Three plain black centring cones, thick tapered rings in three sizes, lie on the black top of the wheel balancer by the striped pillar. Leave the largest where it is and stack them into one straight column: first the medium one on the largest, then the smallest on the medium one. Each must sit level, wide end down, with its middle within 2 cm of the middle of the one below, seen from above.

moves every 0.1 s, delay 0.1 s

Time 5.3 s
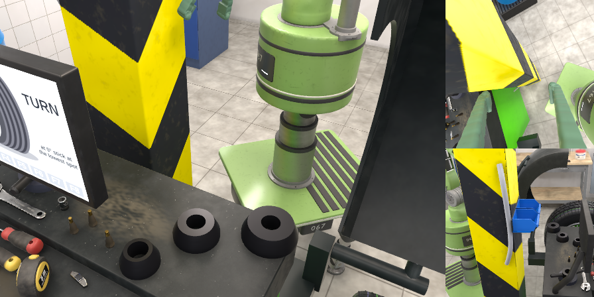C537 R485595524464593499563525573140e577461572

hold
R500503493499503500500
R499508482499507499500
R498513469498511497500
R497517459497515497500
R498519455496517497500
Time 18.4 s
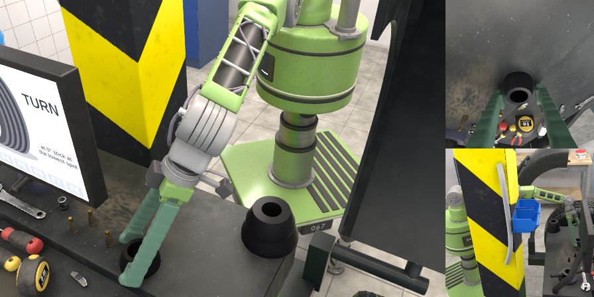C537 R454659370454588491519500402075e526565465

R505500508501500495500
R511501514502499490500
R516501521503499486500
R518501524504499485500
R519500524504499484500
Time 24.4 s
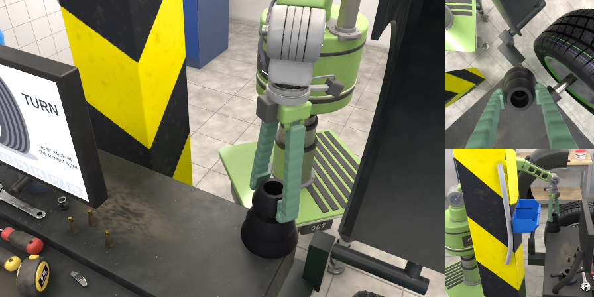C537 R523637388498600499545500411075e544512474

R500506501
R500508501
R500507500
R500504500
R500503500500500500534
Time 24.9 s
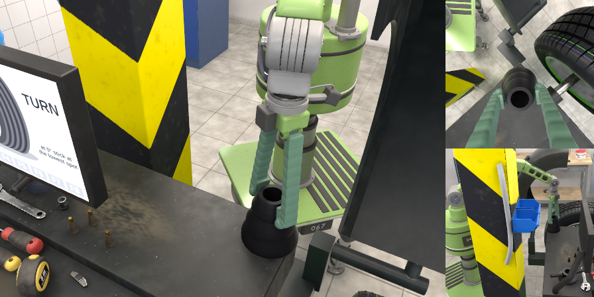C537 R523641388498600499545500411075e543514473

hold
R500501501
hold
hold
hold
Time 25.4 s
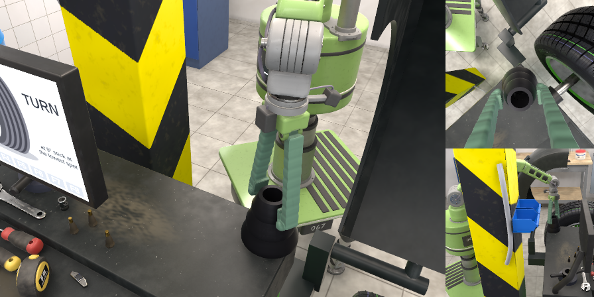C537 R523641388498600499545500411088e543515472

hold
hold
hold
R501486501495500501500
R501471504490500503500
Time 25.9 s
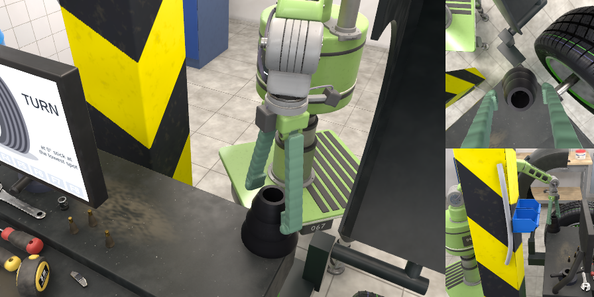C537 R523640388497600496545498411110e544511474

R503458513486500504500
R505455521484500504500
R507457527484500504500
R507464531486500503500
R506476526490500502500
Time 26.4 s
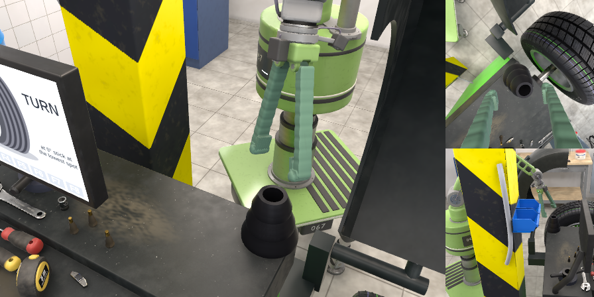C537 R525619398491595470546477414110e549485495

R503487516494500501500
R502496506
R501499502
hold
hold
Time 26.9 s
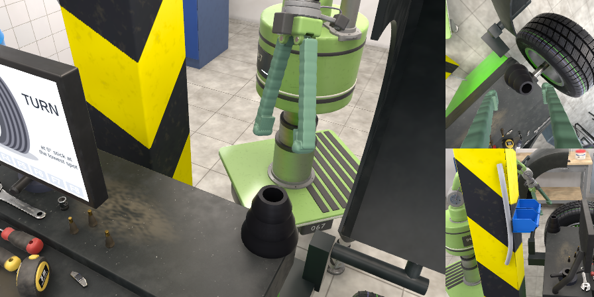C537 R527613404489592462547471417110e552476508

R500501500500500500500
hold
hold
hold
hold
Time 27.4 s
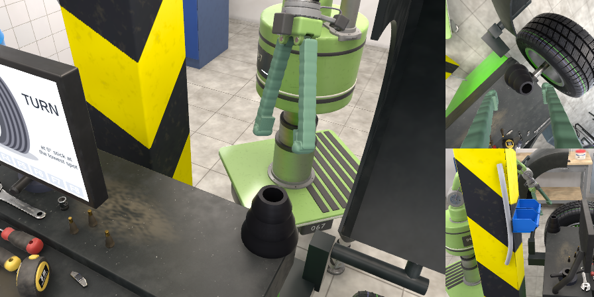C537 R527614404489592462547471416110e552476508

hold
hold
hold
hold
hold
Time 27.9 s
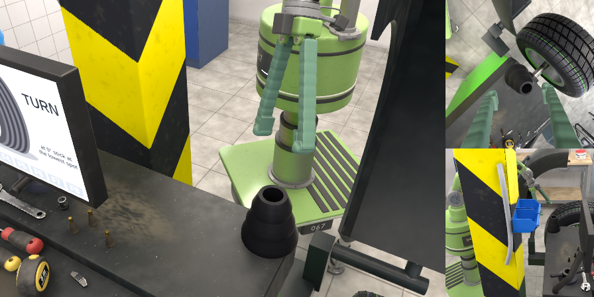C537 R527614404489592462547471416110e552476508

done
